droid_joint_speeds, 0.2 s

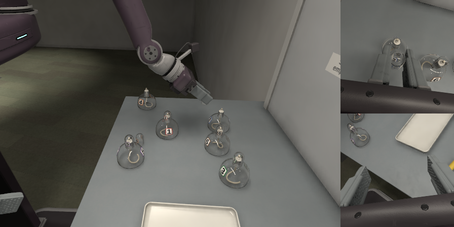R joints 61 49 27 112 81 54 -3, 331 -309 158, 59 57 -57, 65 -76 -8, 94. L joints -10 42 61 54 24 -29 167, 625 136 124, 78 7 -62, 8 -100 -1, 23. Torso joints 874. Camera 512 -432 423, 0 84 -54, 100 2 3

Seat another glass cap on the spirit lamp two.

[-0.01, 0.00, 0.00, 0.00, 0.00, 0.00, 0.00, 0.00, 0.04, 0.29, -0.24, -0.22, 0.08, 0.17, -0.13, 1.00, 0.000]
